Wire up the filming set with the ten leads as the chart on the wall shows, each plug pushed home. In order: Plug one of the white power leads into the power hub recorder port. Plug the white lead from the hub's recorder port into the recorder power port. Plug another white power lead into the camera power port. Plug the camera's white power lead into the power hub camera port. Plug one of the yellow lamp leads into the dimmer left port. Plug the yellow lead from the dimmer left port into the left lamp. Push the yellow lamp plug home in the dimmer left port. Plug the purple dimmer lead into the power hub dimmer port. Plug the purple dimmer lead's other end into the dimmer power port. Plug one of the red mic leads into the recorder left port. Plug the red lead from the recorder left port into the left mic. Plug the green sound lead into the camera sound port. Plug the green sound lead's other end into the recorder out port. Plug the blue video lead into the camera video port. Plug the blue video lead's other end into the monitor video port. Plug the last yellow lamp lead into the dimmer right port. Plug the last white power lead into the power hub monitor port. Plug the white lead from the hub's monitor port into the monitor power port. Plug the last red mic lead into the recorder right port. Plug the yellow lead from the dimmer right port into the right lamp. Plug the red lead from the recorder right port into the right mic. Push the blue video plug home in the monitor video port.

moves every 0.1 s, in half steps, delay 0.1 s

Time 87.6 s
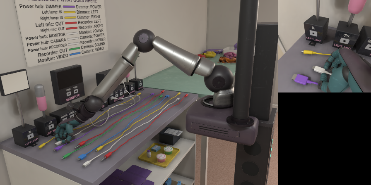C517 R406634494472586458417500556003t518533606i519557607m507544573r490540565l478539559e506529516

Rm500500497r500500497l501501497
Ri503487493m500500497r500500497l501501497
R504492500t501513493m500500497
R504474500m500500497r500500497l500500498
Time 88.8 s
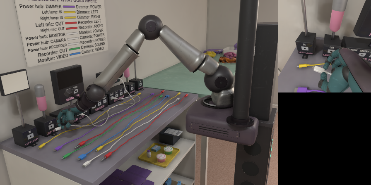C517 R410615497456585471436494577002t518534606i519557608m507545563r490542557l478541551e514511501

R548464543499550508500t501513493i503487492r500502499
R552474547499550506500t501514492i503486491
R552482547497550506500
R552488547496552504500
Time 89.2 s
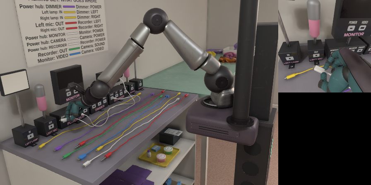C517 R416610504446583484460492591002t518534607i518557608m507545563r490543556l478542551e518507498

R550494549496552502500
R545498551496552502500
R541504552494550499500
R537506554494550499500
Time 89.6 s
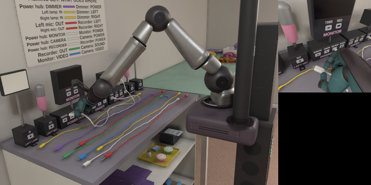C517 R423609512442582497486494599002t518534607i519557608m507545563r490543556l478542551e519506497

R529512555492550497500
R521518554494552495500t501510495i502490494m500500499
R509524551492552495500t500506497i501493496
R499530548492550495500
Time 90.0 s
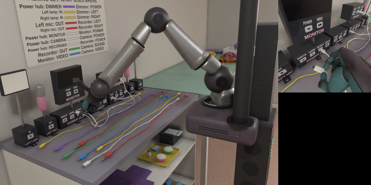C517 R428611521444582510513497599002t518534607i519557608m507545562r490543556l478542551e516510499

R488532543493550493500
R480536538495550493500
R470540539495546491500
R462548545495542493500t501507496
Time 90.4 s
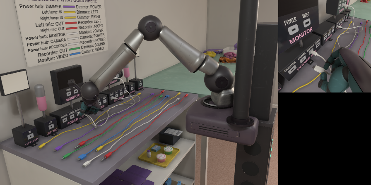C517 R426616528451585521539500592002t518534607i518557608m507545562r490543556l478542551e508519501

R457548548496530496500t501509495i502491495m500500501
R455540546498518498500t501510495i502490494
R465526535t501512494i502489493
Rt501510495i502490494
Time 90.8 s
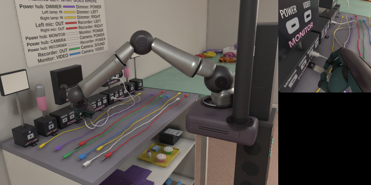C517 R419624535458587527554500584002t518534607i518557608m507545563r490543556l478542551e501532503

Rt500506496i501493496m500500499
R500500504
hold
Rt500506497
